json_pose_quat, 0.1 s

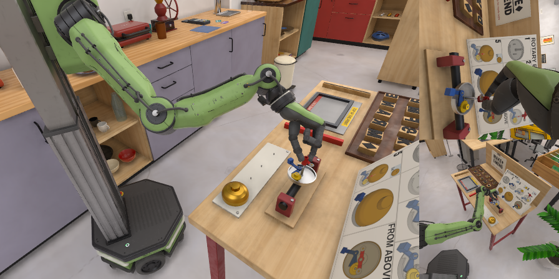R 507 -634 996, -30 -58 -76, 89 -46 0, 1, tips 15 35 124, 16 56 126, 6 45 62, -10 43 56. Base. Camera 123 -966 1416, 28 74 -61, 92 -39 -5
{"arm": {"position": [0.507, -0.634, 0.996], "rotation": [0.179, 0.800, 0.489, -0.297], "gripper": 0.001, "thumb": [0.015, 0.035, 0.124], "index": [0.016, 0.056, 0.126], "middle": [0.006, 0.045, 0.062], "ring": [-0.010, 0.043, 0.056]}, "base": [0.000, 0.000, 0.000]}

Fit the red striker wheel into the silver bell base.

{"arm": {"position": [0.507, -0.634, 0.994], "gripper": 0.000, "thumb": [0.017, 0.046, 0.121], "index": [0.018, 0.045, 0.121]}}
